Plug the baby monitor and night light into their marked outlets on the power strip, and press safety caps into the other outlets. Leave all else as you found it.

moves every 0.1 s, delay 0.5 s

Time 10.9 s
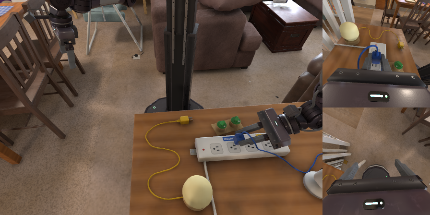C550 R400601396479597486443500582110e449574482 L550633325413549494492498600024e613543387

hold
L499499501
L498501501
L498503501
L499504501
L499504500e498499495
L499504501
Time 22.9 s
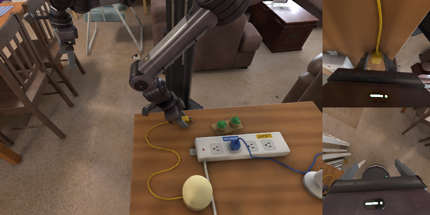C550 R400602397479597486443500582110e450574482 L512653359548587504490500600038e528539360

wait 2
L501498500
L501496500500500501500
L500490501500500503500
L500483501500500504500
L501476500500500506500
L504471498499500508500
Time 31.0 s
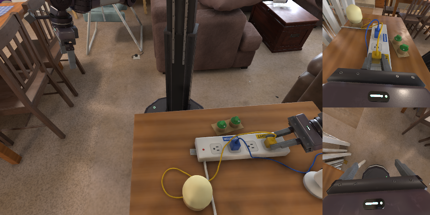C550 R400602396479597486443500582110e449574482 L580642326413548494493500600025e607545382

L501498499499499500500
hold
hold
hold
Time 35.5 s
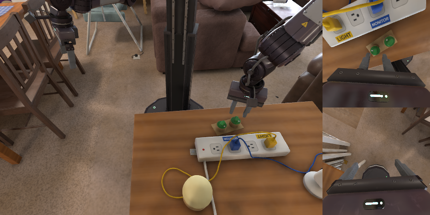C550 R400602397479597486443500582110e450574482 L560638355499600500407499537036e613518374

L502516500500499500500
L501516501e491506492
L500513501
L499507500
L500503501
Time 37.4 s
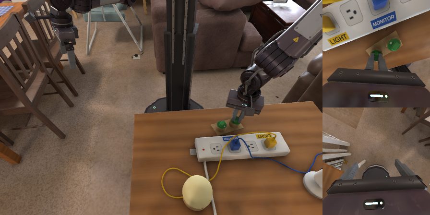C550 R400602397479597486443500582110e450574482 L561647354500600500407500536011e609522370

L500490500500498500500
L500486500500495500500
L500483500500488500500
L500483499500480499500
L501487497500470499500
L501491496500462500500
L502494496500457500500
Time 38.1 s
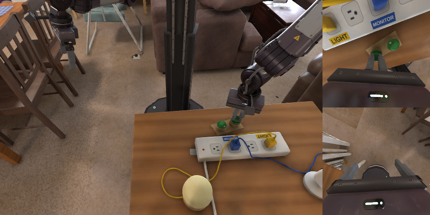C550 R400602396479597486443500582110e450574482 L561645354500600500406500535010e610521371

L502496496500454500500
L502498495500453500500e500501500
L501497495500453500500e499500499
L501497495500453500500
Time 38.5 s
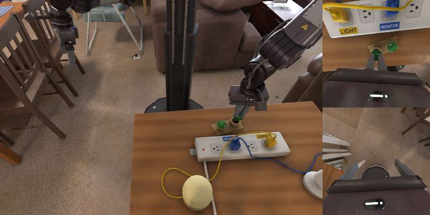C550 R400602397479597486443500582110e450574482 L561639353501600500400500506010e613519373

L502497495500453499500
L502497496500452499500
L501497495500453500500
L502497495500453500500
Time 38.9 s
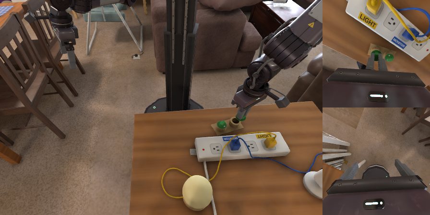C550 R400602397479597486443500582110e450574482 L562637351500600501419500441010e614520375

L502497495500452500500e500500500
L501497495500453500500
L501496495500453500500
L502497496500453500500
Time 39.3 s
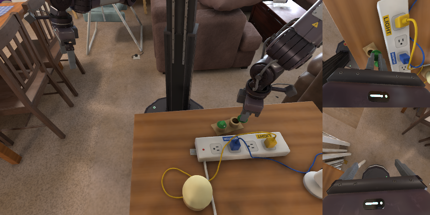C550 R400602396479597486443500582110e450574482 L563636348500600501486501401010e615521376

L502497495500454500500
L501498492500457500500
L502499489500462499500
L502501484500470499500e494502492
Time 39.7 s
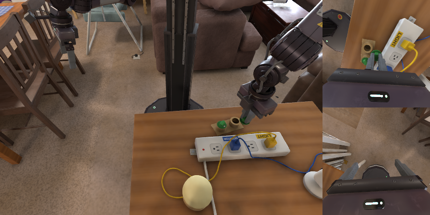C550 R400602396479597486443500582110e450573482 L564635345500600501547501412010e615521376

L501503479499477500500
L501504476499484500500
L502505477500490500500
L502504480500493500500
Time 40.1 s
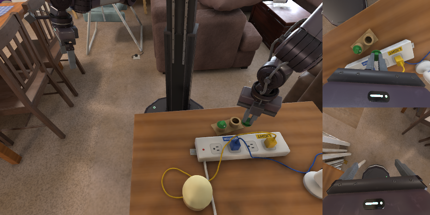C550 R400602397479597486443500582110e450573482 L564634342499600500592501462010e615522377

L501502485500495500500
L500501492500497500500
L500500497
hold
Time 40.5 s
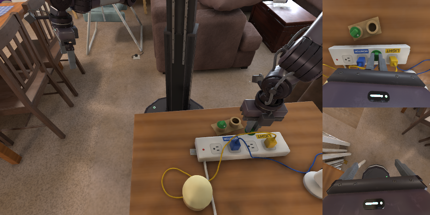C550 R400602396479597486443500582110e450574482 L565636333500600500600500498010e612524374

hold
hold
hold
hold
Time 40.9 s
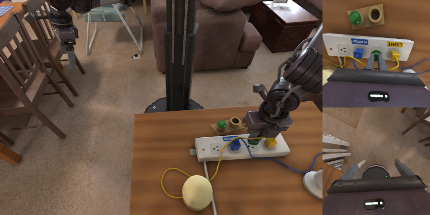C550 R400602396479597486443500582110e450574482 L566637326500600500600500506010e608526371

L501500500499499500500
L502501500499499499500
L501503500
L500504501
L500504501
L499504501
L499505501
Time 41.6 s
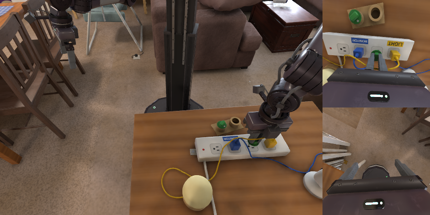C550 R400602396479597486443500582110e450574482 L566638326500600500600500506010e608526371

L500505501
L500504501
L500504501
L500505501
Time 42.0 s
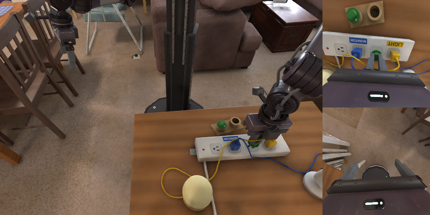C550 R400602396479597486443500582110e450574482 L566640325500600500600500507010e608527370

L500505501
L500505501
L500504501
L501504502
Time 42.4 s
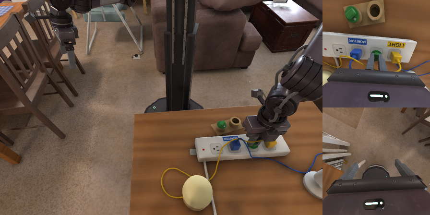C550 R400602397479597486443500582110e450574482 L566642325500600500600500507010e607528370

L501505502501500500500
L502507503
L502509503501500499500
L502511504
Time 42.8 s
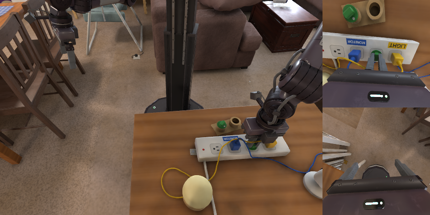C550 R400602396479597486443500582110e450574482 L566644325500600500600500507010e606530370

L503513504
L504515505
L504516505502500499500
L505518506
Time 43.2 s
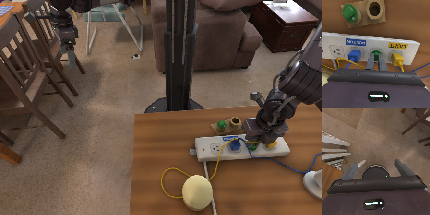C550 R400602397479597486443500582110e450574482 L566645325500600500600500507010e605530370

L505520506
L501501499500500500500
hold
L501501499
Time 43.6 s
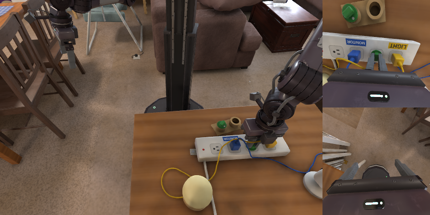C550 R400602397479597485443500582110e449574482 L566645325500600500600500507010e605530370

R500499502
hold
hold
L501499499
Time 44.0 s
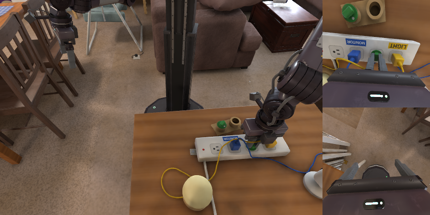C550 R400602397479597486443500582110e449574482 L566645325500600500600500507010e605530370

L501498499
L501497499
hold
hold
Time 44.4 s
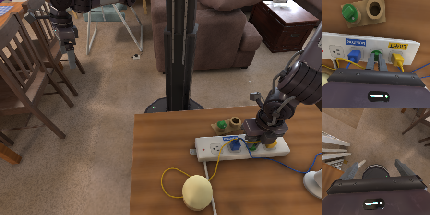C550 R400602397479597486443500582110e449574482 L566645325500600500600500507010e606530370

L501498499
L501499499500500500515
hold
hold
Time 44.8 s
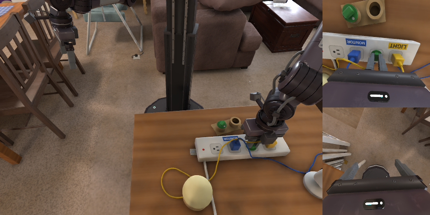C550 R400602396479597486443500582110e450574482 L566645325500600500600500507010e606530370

L501500499
hold
hold
L499498501
L500496501
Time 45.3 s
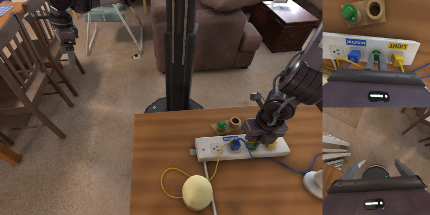C550 R400602397479597486443500582110e450574482 L566645325500600500600500507019e606530370

L500493501
L499487503
L499482507
L498481517
L497482528
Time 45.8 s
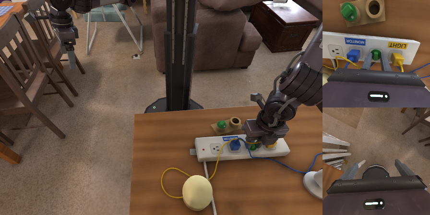C550 R400602396479597486443500582110e450574482 L567645325500600500600500507025e606530370

L497486534
L497489533
L497493524
L498497514
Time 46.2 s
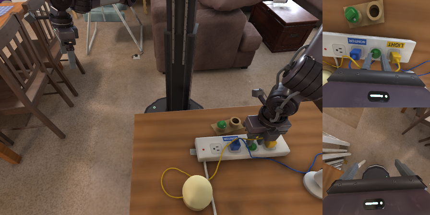C550 R400602396479597486443500582110e450574482 L567640326500600500600500507025e608528371

L499499506
L500499502
hold
hold
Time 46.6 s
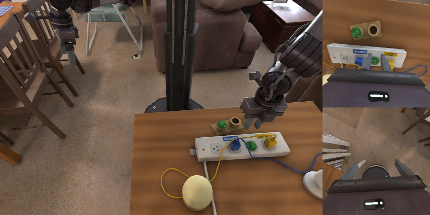C550 R400602397479597486443500582110e450574482 L566634339500600500600500507025e615524377

L498499502500501500510
L496499502500504500500
L492499503500510500500
L487500505500517500500e494501492
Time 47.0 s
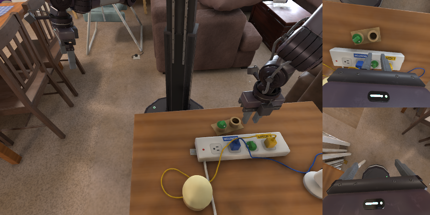C550 R400602396479597486443500582110e450574482 L566633342500600500600500507025e616523379

L480501508500526500500e491502489
L474502510500532500500
L472505511500535500500
L473507510499535500500
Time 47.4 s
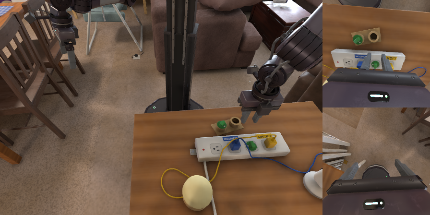C550 R400602396479597486443500582110e450574482 L565633343500600500600500502035e616523379

L478508509499529500500
L484508507500521500500
L491505505500512500500
L496503503500506500500
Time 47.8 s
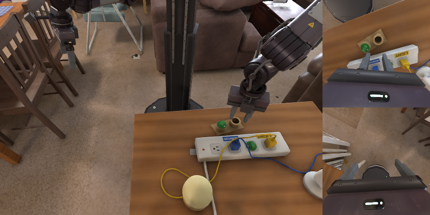C550 R400602396479597486443500582110e450573482 L555634346500600500592500462035e613524375

hold
hold
hold
hold
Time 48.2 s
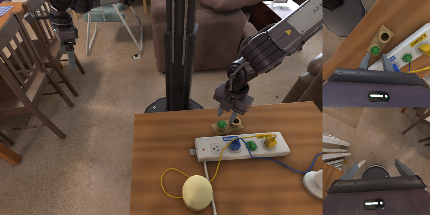C550 R400602396479597486443500582110e450573482 L547638349500600500571500429035e607528371

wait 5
L500502500
L501506500500501500500
L501512501500502500500
L500516501500502500500
L500515501e493505496
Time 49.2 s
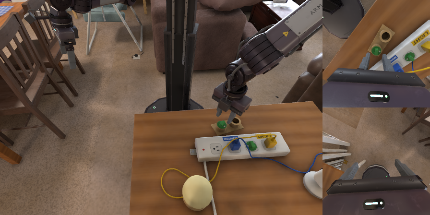C550 R400602396479597486443500582110e450573482 L546638350500600500568500427035e606529370

L500512501
L499507501
L500504502
hold
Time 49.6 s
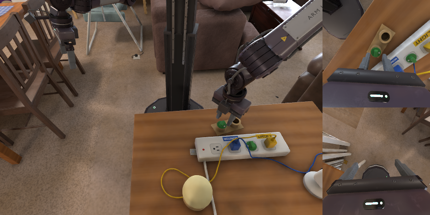C550 R400602396479597486443500582110e450573482 L547642350500600500567500426035e606530370

hold
L499499501500500500464
hold
hold
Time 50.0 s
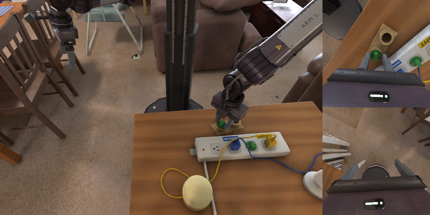C550 R400602396479597486443500582110e450573482 L547647350500600500567500425035e603532369

hold
hold
hold
hold
hold
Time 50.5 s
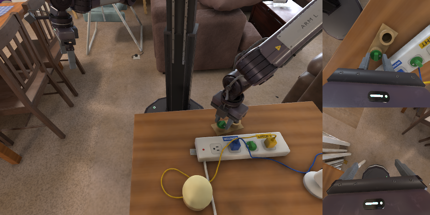C550 R400602396479597486443500582110e450573482 L547647350500600500567500425035e603533369

hold
hold
L500498501
L500495501
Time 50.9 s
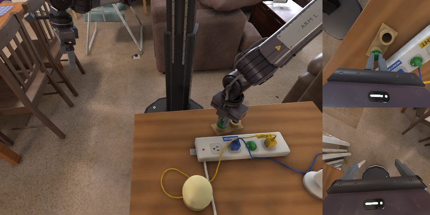C550 R400602396479597486443500582110e450573482 L547647350500600500567500425011e603532369

L500490500499502500500
L499485500499506500500
L497482499500514500500
L496482497500523500500
L494486495500533500500
L492491494500541500500e492493489
L491494494500546499500e489493487
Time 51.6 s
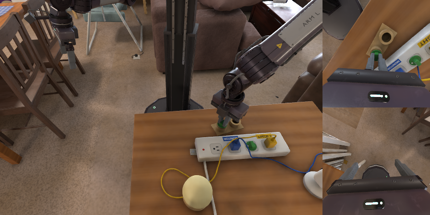C550 R400602396479597486443500582110e450573482 L547644349500600500565500424010e605531369

L491495493500548499500e489494488
L491495493500549500500e489494489
L491495493500549500500e489493489
L491495493500549500500
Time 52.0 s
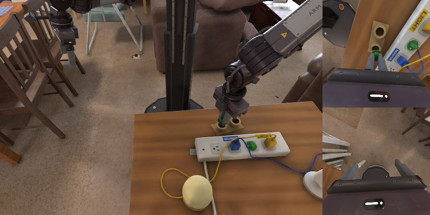C550 R400602397479597486443500582110e450573482 L545638348500600500537500407010e605528368

L491496493500548500500
L492497491500545500500
L493498488500540500500
L496500484500532500500
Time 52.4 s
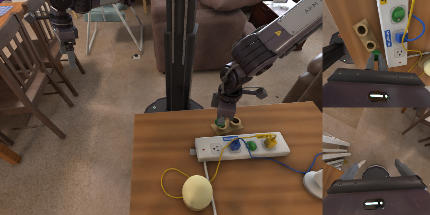C550 R400602396479597486443500582110e450574482 L541636345500600500467500406010e600525363

L498502479499523501500e487495491
L500504476500515501500
L501504475500509500500
L502504479500506500500
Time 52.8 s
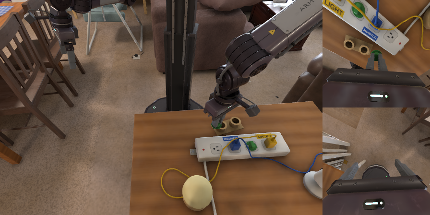C550 R400602396479597486443500582110e450573482 L537635341500600500413500451010e595522359

L502503484499504500500
L501501491
L500500496
L500500499500500500500
